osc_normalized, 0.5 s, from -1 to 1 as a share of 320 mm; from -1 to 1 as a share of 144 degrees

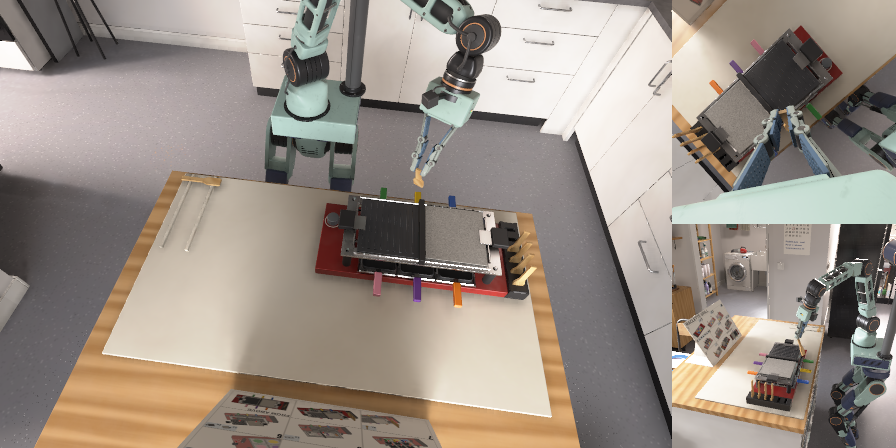R 401 332 253, 27 -16 -95, -45 -89 2, 13. Base. Camera 1040 194 892, -57 -4 -82, -13 99 4

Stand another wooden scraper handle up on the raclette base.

[0.019, 0.448, 0.072, -0.031, -0.087, 0.096, 0.91, 0.000, 0.000, 0.000]
